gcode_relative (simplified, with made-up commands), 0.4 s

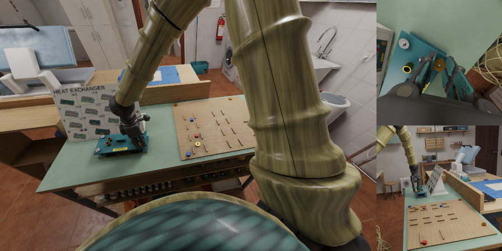R 570 77 82, 0 -1 -100, -100 -8 0, 24. Base. Head -19 46. Camera 126 -27 597, 66 -23 -71, -33 -94 0

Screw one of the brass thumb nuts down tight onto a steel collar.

G91 G1 X0.0 Y0.0 Z0.0 A0.0 B0.0 C0.0 S39.5
